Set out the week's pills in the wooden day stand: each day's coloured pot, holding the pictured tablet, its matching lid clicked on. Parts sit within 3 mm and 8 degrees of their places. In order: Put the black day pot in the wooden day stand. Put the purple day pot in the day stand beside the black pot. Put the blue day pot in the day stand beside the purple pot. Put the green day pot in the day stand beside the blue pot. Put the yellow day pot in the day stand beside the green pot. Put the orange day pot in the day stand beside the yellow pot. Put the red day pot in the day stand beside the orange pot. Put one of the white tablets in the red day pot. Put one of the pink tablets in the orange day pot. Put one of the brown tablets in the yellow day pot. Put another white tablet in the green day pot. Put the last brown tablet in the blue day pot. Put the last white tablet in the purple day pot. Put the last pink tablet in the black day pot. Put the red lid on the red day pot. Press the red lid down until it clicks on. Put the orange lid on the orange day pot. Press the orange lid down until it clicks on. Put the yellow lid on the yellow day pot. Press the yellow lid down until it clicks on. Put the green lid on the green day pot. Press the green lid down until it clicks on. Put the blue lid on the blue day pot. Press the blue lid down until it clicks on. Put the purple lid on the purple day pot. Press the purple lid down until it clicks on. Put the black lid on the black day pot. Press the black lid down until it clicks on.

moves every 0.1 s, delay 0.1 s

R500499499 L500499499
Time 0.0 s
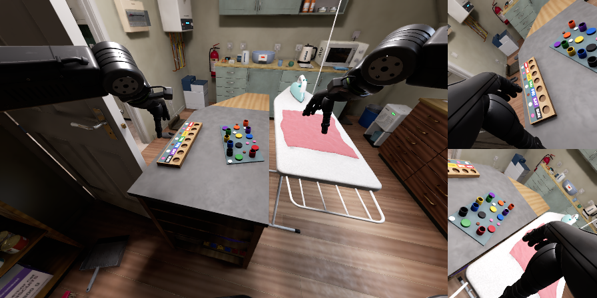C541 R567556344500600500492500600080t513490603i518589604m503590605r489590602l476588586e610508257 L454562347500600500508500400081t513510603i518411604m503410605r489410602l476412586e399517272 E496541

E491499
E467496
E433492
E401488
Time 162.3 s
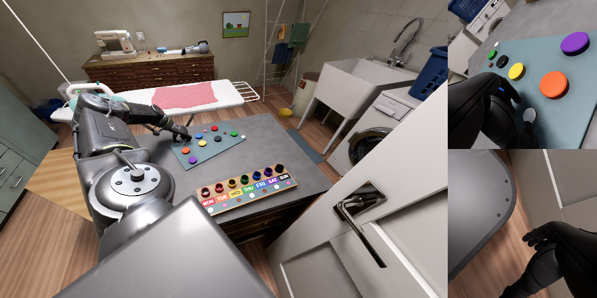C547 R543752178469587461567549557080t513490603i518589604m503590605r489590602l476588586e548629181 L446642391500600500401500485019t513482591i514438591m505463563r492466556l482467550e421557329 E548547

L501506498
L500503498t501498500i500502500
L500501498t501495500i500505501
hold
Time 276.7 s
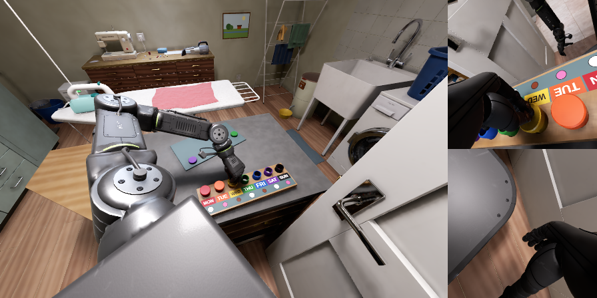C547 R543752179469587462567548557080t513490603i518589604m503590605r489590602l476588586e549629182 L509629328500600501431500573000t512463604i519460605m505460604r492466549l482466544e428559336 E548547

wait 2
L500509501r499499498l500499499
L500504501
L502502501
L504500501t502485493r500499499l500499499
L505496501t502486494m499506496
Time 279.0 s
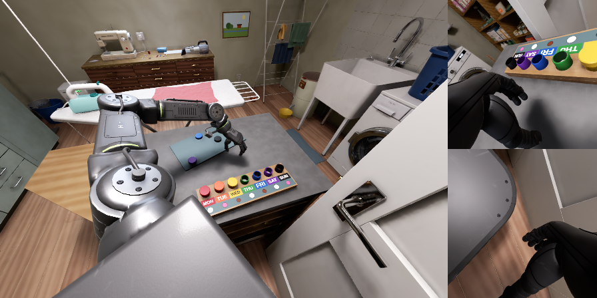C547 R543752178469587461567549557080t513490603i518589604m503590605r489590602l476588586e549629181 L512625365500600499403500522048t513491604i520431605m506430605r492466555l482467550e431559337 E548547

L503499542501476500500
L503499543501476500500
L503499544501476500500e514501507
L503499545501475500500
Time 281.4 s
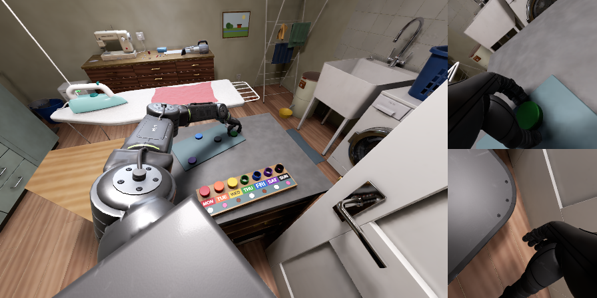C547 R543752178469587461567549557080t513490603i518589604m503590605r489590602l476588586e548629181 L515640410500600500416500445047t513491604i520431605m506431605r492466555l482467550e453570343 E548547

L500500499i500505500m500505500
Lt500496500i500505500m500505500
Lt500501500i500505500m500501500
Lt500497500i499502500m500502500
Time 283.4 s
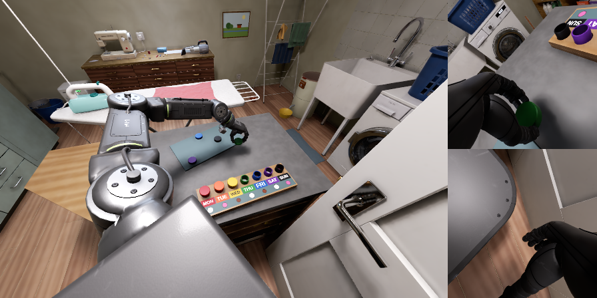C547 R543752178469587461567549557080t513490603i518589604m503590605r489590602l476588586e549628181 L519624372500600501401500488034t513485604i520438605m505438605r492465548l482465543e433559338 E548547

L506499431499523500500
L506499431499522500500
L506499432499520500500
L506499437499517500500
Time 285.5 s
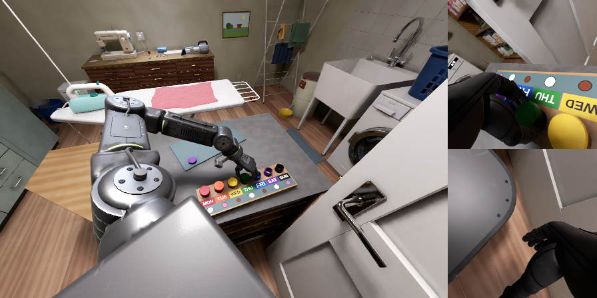C547 R543752178469587461567549557080t513490603i518589604m503590605r489590602l476588586e549628181 L522631331500600500404500529034t513485604i520438605m505438605r491465547l482465543e432561337 E548547

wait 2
Lt500491499i500504500m500505499
Lt501500500i500500501m500501500
L499499499t500501500i500499500m500499500
L499498499t500501500i500498500m500498500
L499494499t500501500i500498499m500498500
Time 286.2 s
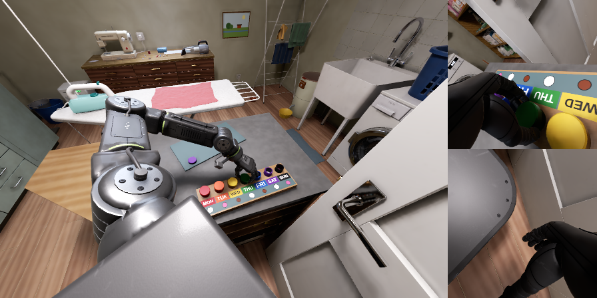C547 R543752178469587461566549557080t513490603i518589604m503590605r489590602l476588586e549629181 L522631331500600500404500529038t513487604i520437605m505436605r491465547l482465543e431561337 E548547

L500490499t500502500i500497500m500497500
L500488499t500503500
L500488499t500496500i500503500m501503500r500502508l501502507
L500490500t500494500i500505500m501505500
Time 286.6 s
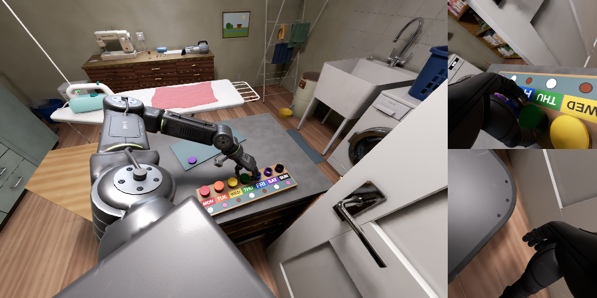C547 R543752178469587461567549557080t513490603i518589604m503590605r489590602l476588586e549629181 L522628331500600500404500529041t512488604i520435605m505434605r491465549l482466544e431560336 E548547

L500492500i500505500m500505500
L501494499t500495500i500505500m500505500l500500502
Lt500496500i500505500m500505500
L500499499t500496500i500505500m500505500
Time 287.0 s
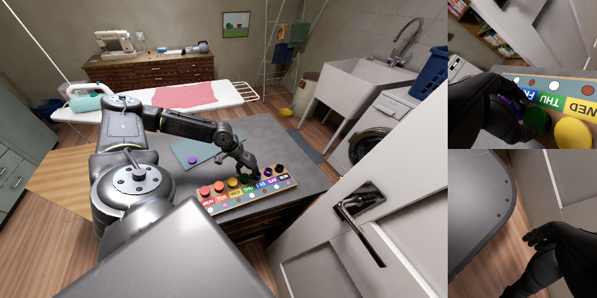C547 R543752178469587461567549557080t513490603i518589604m503590605r489590602l476588586e549628181 L522626332500600500404500529026t513481604i520443605m505442605r491467555l482467550e430560336 E548547

L500501499t500496500i500505500m500505500
L500503499t500496500i500505500m500505500
L500503499t500496500i500505500m500505500
L500504499t500496500i500505500m500505500
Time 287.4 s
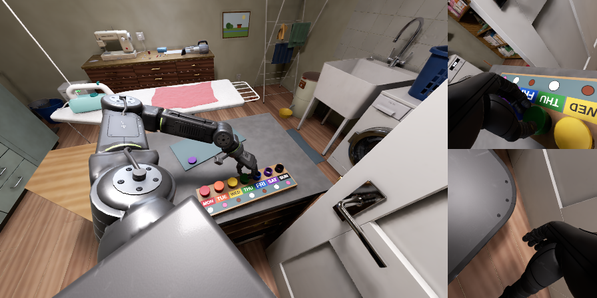C547 R543752178469587461567549557080t513490603i518589604m503590605r489590602l476588586e549628181 L522627332500600500404500529016t513476604i520449605m505448605r491467555l482467550e431560336 E548547

L500504499t500496500i500505500m500505500
L499506499t500496500i500505500m500505500
L499507499t500495500i500506500m500505500
L499507499t500495500i500506500m500506500
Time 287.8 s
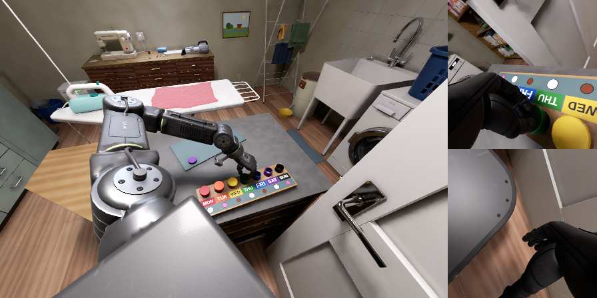C547 R543752178469587461567549557080t513490603i518589604m503590605r489590602l476588586e549629181 L522629332500600500404500529005t513472605i520454606m505454605r491467555l482467550e431561337 E548547

L499506499t500495500m500505500e503498502
L499508500t500494500
L499509500t500495500
L499510500t499495500
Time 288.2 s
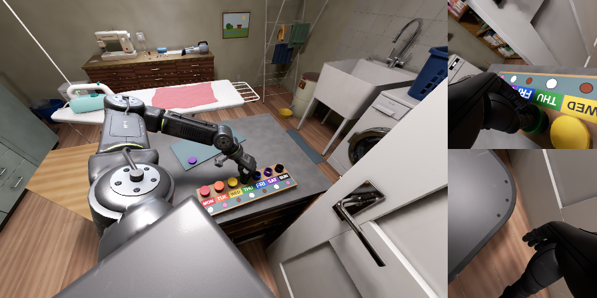C547 R543752179469587462567548557080t513490603i518589604m503590605r489590602l476588586e548629182 L523629332500600500404500529000t513466605i520458606m505458605r491467555l482467550e432560338 E548547

L499511500t500495498i499504499m500503499
L499512500t500491496i498506498m499505498r500500498l500500498
L500513500t501488495i498507497m499506497
L499514501t502482493i497509496m499508496r500500497l501500498
L501501501l501499498
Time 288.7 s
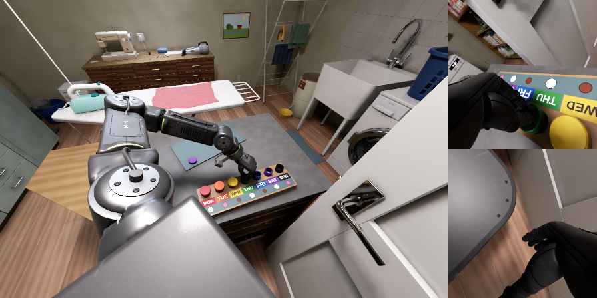C547 R543752179469587462567548557080t513490603i518589604m503590605r489590602l476588586e548629182 L523629332500600501404500529000t513465604i520459605m505460604r491467554l482467548e432560338 E548547

Lt502483493r500500498
L502501501
Lt501486494i498507497m499505497r500500498l500500498
Lr500500498
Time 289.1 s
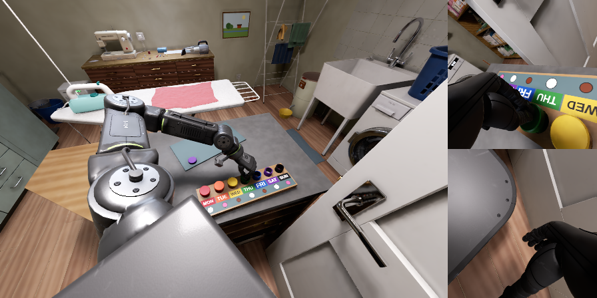C547 R543752178469587461567549557080t513490603i518589604m503590605r489590602l476588586e548629181 L522629332500600500404500529000t513463604i520459605m505461604r491466551l482466547e432560337 E548547

Lr500500498l500500498
L500496500t501485494r500499498l500499498
L500490500
L500484499t501486494
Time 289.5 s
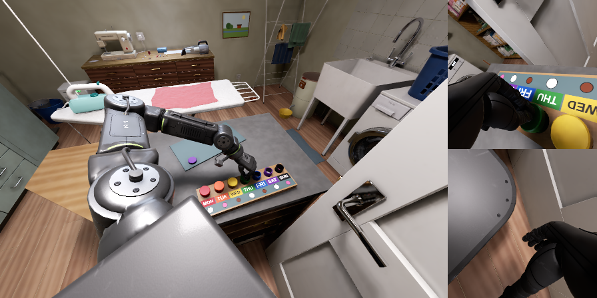C547 R543752178469587461567549557080t513490603i518589604m503590605r489590602l476588586e548629181 L522629332500600500404500529000t513462604i520459605m505461604r491466549l482466544e431560337 E548547

L500482498t501488495r500499499
L500486498i497507497
L500492499r500499499
hold
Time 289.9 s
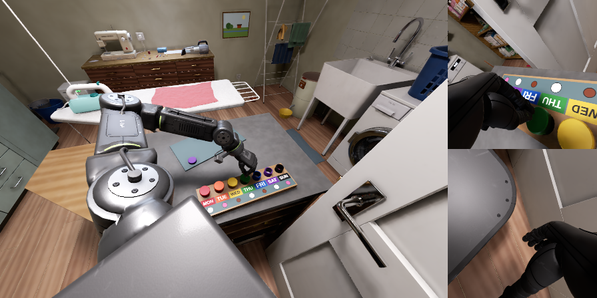C547 R543752178469587461567549557080t513490603i518589604m503590605r489590602l476588586e548629181 L522623332500600500404500529000t513462604i520458605m505461604r492465548l482465544e430558336 E548547

Lt501488494i498508497r500499500
L500499499t501492497i499506498m500503498r500499499l500499499
Lt500499500i499503499m500499500
Lt499500499i499502499r500500501l501500501
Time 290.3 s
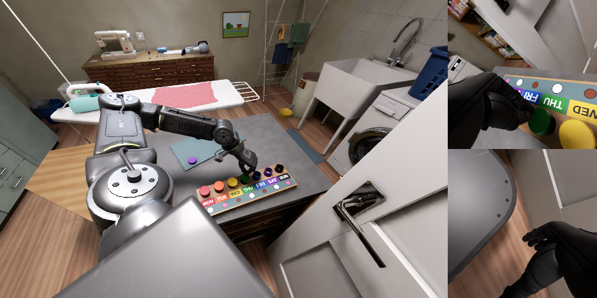C547 R543752178469587461567549557080t513490603i518589604m503590605r489590602l476588586e548629181 L522623332500600500404500529000t513464604i520458605m505460605r492464547l481465543e430558336 E548547

Lt499500499i500501500m499499500r500501503l501501503
Lt500498499r500501504l501502503
Lt500497499m500501500r500501502
L498500501t500501500i501496501m500496501r500500502l500500501
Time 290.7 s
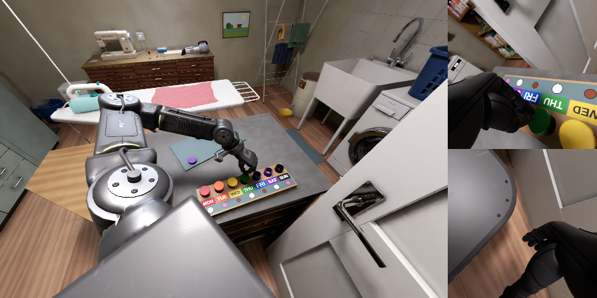C547 R543752178469587461567549557080t513490603i518589604m503590605r489590602l476588586e548629181 L522623332500600500404500529000t513465604i520459605m505459605r492465550l482466546e430558336 E548547

L495500505500499500500t500513501i502486502m501485502r500500502l500500501
L489499513500497500500t500524501i500474501m500476502r500499503l500501502
L483499521501494500500t500523500m500477500r500500502l500502503
L475499531501491500500i499483498m500485499r500500502
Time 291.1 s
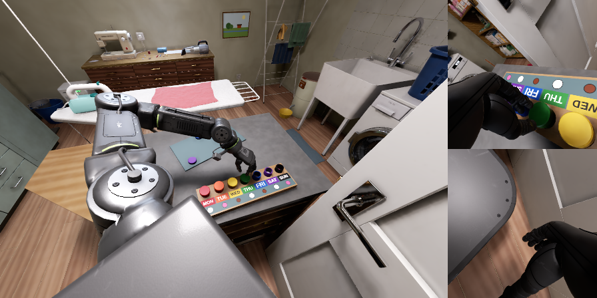C547 R543752178469587461567549557080t513490603i518589604m503590605r489590602l476588586e548629181 L518623337500600500403500524039t513487605i521436607m505435606r492465553l482468548e427557335 E548547

L468500540500489500500i499492498l500500502
L463500546500486500500
L461499550500484500500r500501501
L460499551501482500500
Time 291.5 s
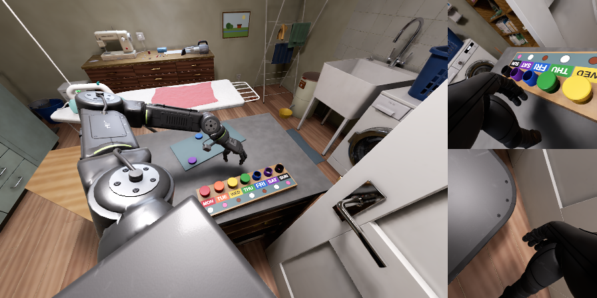C547 R543752178469587461567549557080t513490603i518589604m503590605r489590602l476588586e548629181 L508623351500600500401500510048t512491604i520431605m505431606r492465555l482468550e420554330 E548547

L460499552501481500500
L460499551501480500500
L460499551500480500500
L459499551500480501500
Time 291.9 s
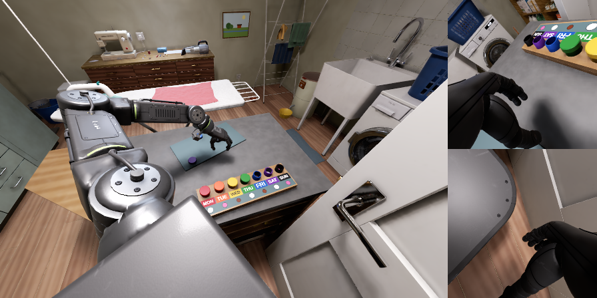C547 R543752178469587461567549557080t513490603i518589604m503590605r489590602l476588586e548629181 L494623369501600500401501487048t513491604i520431605m505431606r492466555l482468550e416552326 E548547

L460500551501480501500
L460500551501481501500
L460500551501481500500
L461504550501482500500
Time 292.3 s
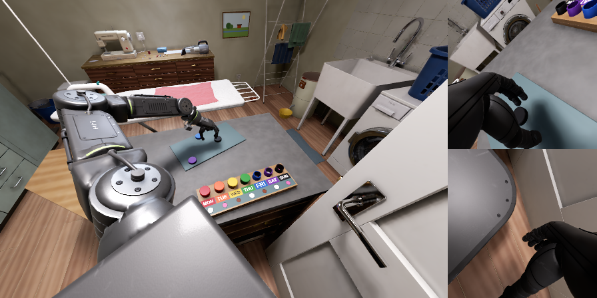C547 R543752178469587461567549557080t513490603i518589604m503590605r489590602l476588586e548629181 L479623388501600500407501464048t513491604i520431605m505431606r492466555l482468550e417552326 E548547

L463509548501484501500
L468515541501487501500
L475520532501490501500
L484520520500493501500
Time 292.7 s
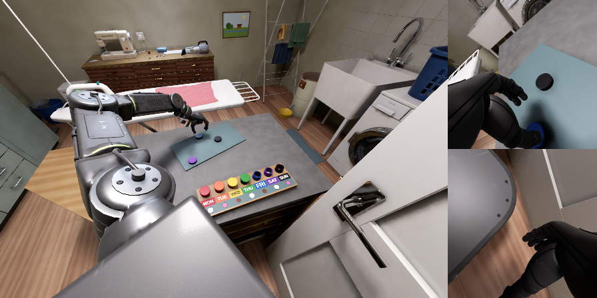C547 R543752178469587461567549557080t513490603i518589604m503590605r489590602l476588586e548629181 L468628403501600500414501449048t513491604i520431605m505431606r492466555l482468550e421555330 E548547

L491517511500495501500
L497511504
hold
hold
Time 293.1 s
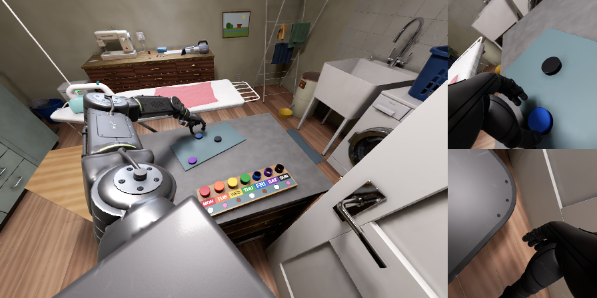C547 R543752178469587461567549557080t513490603i518589604m503590605r489590602l476588586e548629181 L465632406500600500416500445048t513491604i520431605m505431606r492466555l482468550e424557332 E548547

hold
L501505498
L501510498
L501515498
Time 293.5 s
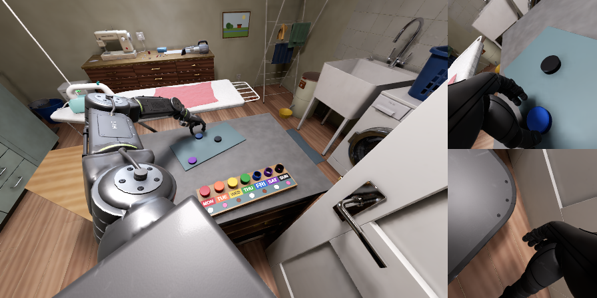C547 R543752178469587461567549557080t513490603i518589604m503590605r489590602l476588586e548629181 L465634406500600500416500445048t513491604i520431605m505431606r492466555l482468550e424557332 E548547

L501515498
L500513499
L500509499
L500506499
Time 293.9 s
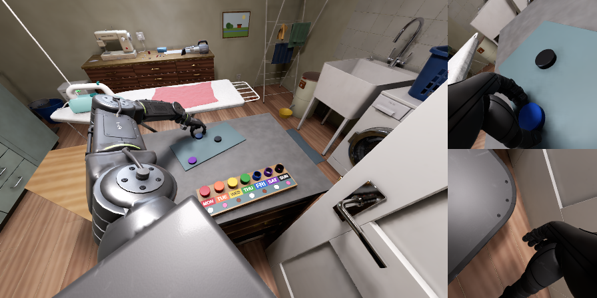C547 R543752178469587461567549557080t513490603i518589604m503590605r489590602l476588586e548629181 L466639406500600500416500445048t513491604i520431605m505431606r492466555l482468550e426559333 E548547

L500503499t500496500i500503500m500503500
L500501499t500494500i500505500m500505500
L500501499i500505500m500505500
Lt500496500i500505500m500506500
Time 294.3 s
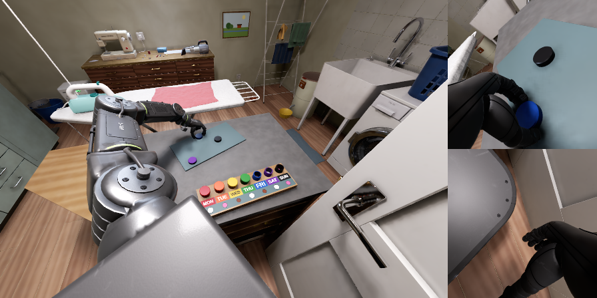C547 R543752178469587461567549557080t513490603i518589604m503590605r489590602l476588586e548629181 L466640406500600500416500445039t513487604i520435605m505435606r492466555l482468550e427560334 E548547

Lt500496500i500505500m500505500
Li500502500m500502499
Lt501489498i499504499m500504498r500500498l500499498
Lt501482496i499507498m500507497l501500498
Lt501482496r500500498l501499498
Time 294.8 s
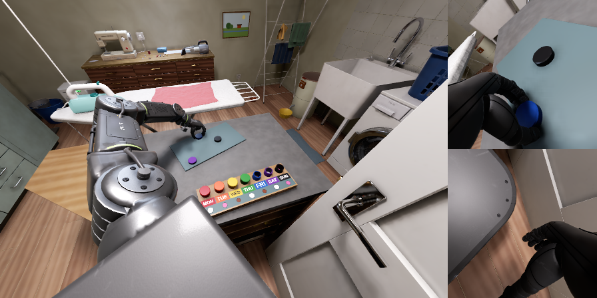C547 R543752178469587461567549557080t513490603i518589604m503590605r489590602l476588586e548629181 L466641406500600500416500445036t513485604i520437605m505437605r492466554l482467549e427560334 E548547

L500496499t501482496i499510498m500509497r500500498l501499498
L500492498m500509498r500500498
L502484497501502500500r500500498l500500498
L506475494501504500500r500500498l500500498
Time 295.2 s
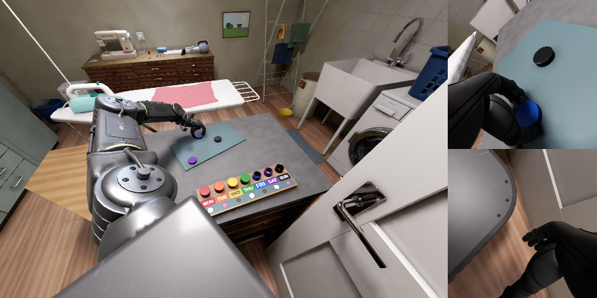C547 R543752178469587461567549557080t513490603i518589604m503590605r489590602l476588586e548629181 L465639406500600500416500445034t513484604i520437605m505437605r492466552l483466547e426559333 E548547

L513468486500507500500
L522464477500510500500r500500498l500500498
L531468468500513500500
L539476461500515499500r500499498
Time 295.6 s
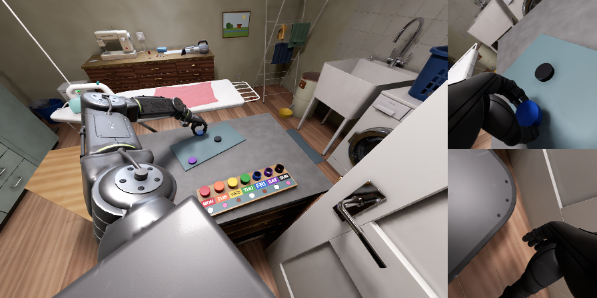C547 R543752178469587461567549557080t513490603i518589604m503590605r489590602l476588586e548629181 L471629401500600501412500453034t513484604i520437605m505438605r492466549l482466544e421554330 E548547

L544486456499517499500
L546493453499519500500
L547498452499520500500
L548499452500520500500r499499499l500499499
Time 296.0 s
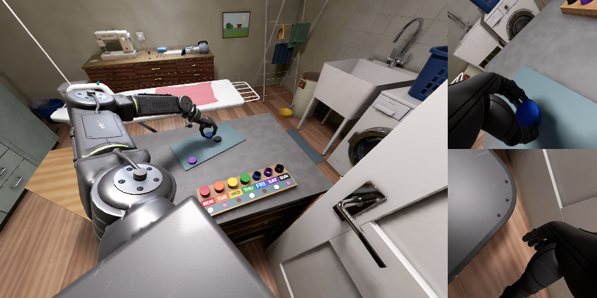C547 R543752178469587461567549557080t513490603i518589604m503590605r489590602l476588586e548629181 L486624386500600501404500472034t513484604i520437605m505438605r492465548l482466544e419553329 E548547

L548500452500520499500
L548499452499520499500
L547499453499520499500
L547499453499520500500
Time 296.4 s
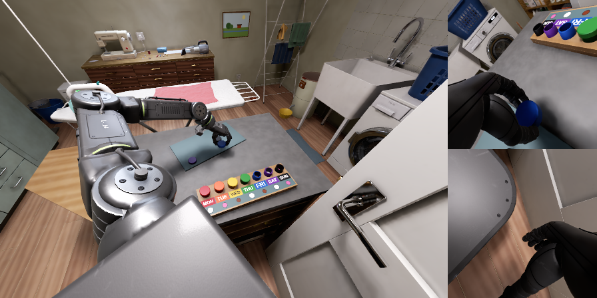C547 R543752178469587461567549557080t513490603i518589604m503590605r489590602l476588586e548629181 L502624370500600501400500496034t513484604i520437605m505438605r491464547l482465543e423555332 E548547

L547499453500519500500
L547499453500518500500
L546499453500517500500e528511516
L545499454500516499500
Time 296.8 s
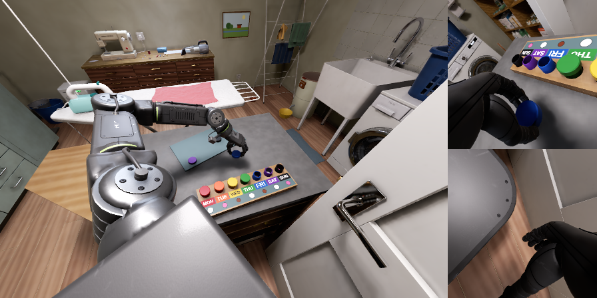C547 R543752178469587461567549557080t513490603i518589604m503590605r489590602l476588586e548629181 L518624354500600501402500519034t513484604i520437605m505438605r491464547l482465543e431560337 E548547

L541499458500514499500
L535499464500511500500
L527499472499507500500
L518499480499505500500
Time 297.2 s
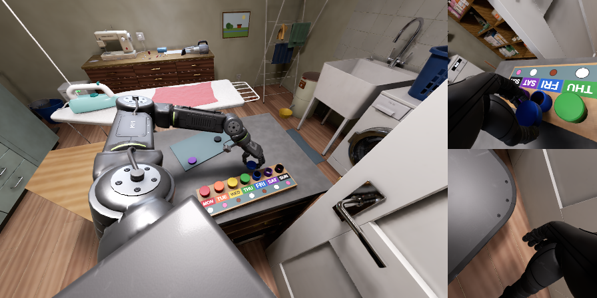C547 R543752178469587461566549557080t513490603i518589604m503590605r489590602l476588586e547629181 L532624340500600501406500534034t513484604i520437605m505438605r491464547l482465543e441563341 E548547

L510499488
L504499494
hold
hold
